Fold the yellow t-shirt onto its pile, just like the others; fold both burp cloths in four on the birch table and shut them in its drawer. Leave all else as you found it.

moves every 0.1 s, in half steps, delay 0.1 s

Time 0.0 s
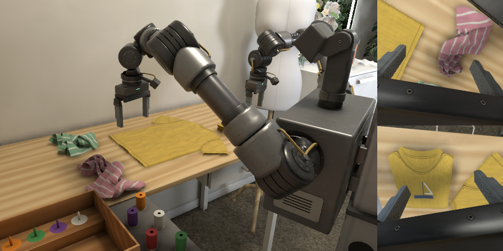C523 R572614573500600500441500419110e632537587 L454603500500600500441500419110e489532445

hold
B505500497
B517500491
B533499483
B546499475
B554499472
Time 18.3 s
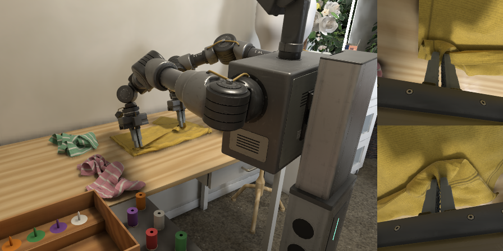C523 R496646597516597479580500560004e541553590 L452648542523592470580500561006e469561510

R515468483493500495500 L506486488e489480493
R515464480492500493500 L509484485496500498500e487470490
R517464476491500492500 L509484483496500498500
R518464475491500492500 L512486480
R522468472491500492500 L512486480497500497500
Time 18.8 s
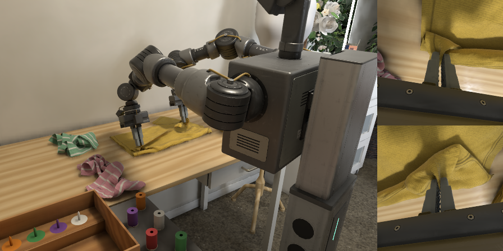C523 R500638592520594473580500560004e542548591 L454645538524591467580500560006e466555508

R523470471489500493500 L511488481496500495500
R522472470489500493500 L511490481495500497500
R523474471489500493500 L513492482496500498500
R522478472491500492500 L513494482496500498500
R520482474491500492500 L511496481
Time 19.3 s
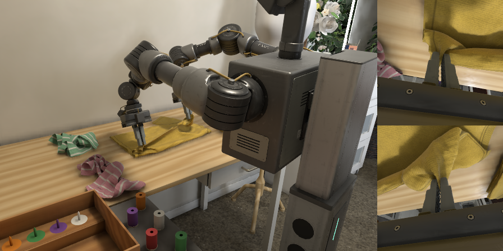C523 R505632586526590466580500560004e545544592 L457642534526590465580500560006e463552505

R518486475492500493500 L509498483496500498500
R518488478492500493500 L509498485497500497500
R515492480493500495500e507486502 L508500488497500497500
R512494486 L507500489
R507496489
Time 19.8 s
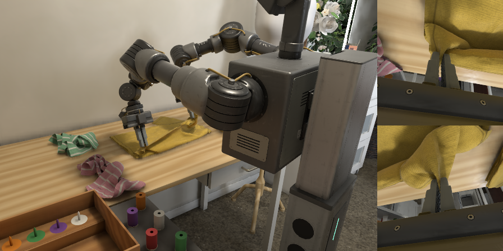C523 R509630581530587461580500560004e546541593 L459642531528588463580500560006e460551503

hold
R502500499499500498500
hold
R500500500
hold
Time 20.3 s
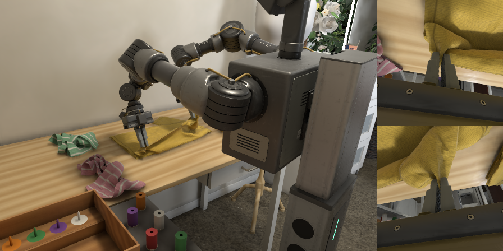C523 R509629580530587460580500560004e546541593 L459642531528588463580500560006e460551502

hold
R506496495501500502500
R511492491
R517488486501500502500
R522488482501500502500 L502498499
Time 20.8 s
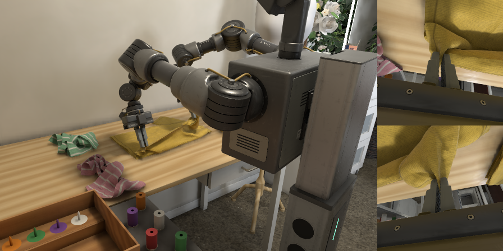C523 R511628579530587461580500560004e549540595 L459642531528588463580500560006e460551502

R525488477503500503500
R528488475
R530488473504500502500
R532490472
R530494471504500502500
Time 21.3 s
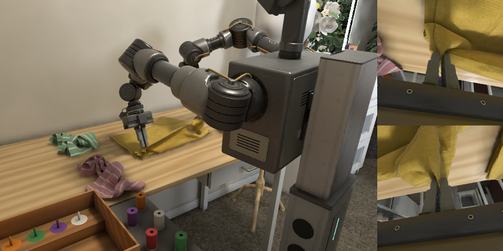C523 R518626573528589463580500560004e557538601 L460642530528588463580500560006e460551502

R530496471
R529500472503500503500
R528502475
R525504477504500502500
R522506480
